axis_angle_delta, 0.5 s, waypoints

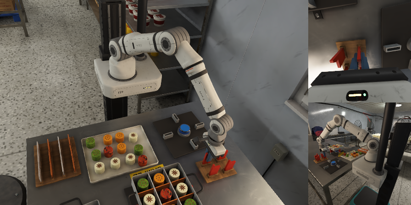R 674 226 63, 0 0 -100, -100 2 0, 8. Base. Camera 1141 -291 933, -67 32 -67, 36 93 8

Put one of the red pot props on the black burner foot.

position: -5.4 -2.9 4.3; rotation: 0.00 -0.03 1.00 1.3; gripper: 0.0
base: 0.0 0.0 0.0
